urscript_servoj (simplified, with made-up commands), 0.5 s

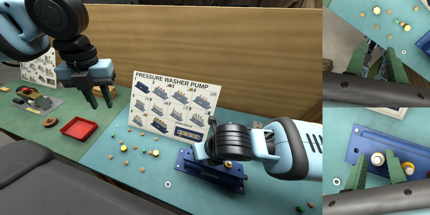R joints 107 27 -100 123 64 -74 70, 412 -38 105, 30 17 -94, 50 -87 0, 31. L joints 151 63 -106 126 117 -97 87, 348 281 314, 0 -1 -100, 43 -90 0, 32. Torso joints 463. Base. Camera 156 28 546, 69 25 -68, 34 -94 0
right: servoj([1.8761, 0.4790, -1.7410, 2.1457, 1.1089, -1.2996, 1.2242])
right: rq_move(182)
left: servoj([2.6281, 1.1060, -1.8444, 2.1960, 2.0498, -1.6896, 1.5200])
left: rq_move(181)
set_torso([0.463])
set_base([0.000, 0.000, 0.0000])

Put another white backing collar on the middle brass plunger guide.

right: servoj([1.9264, 0.4428, -1.6938, 2.1600, 1.2109, -1.3581, 1.2579])
left: servoj([2.6265, 1.1078, -1.8455, 2.1960, 2.0483, -1.6892, 1.5182])
set_base([0.000, 0.000, 0.0001])
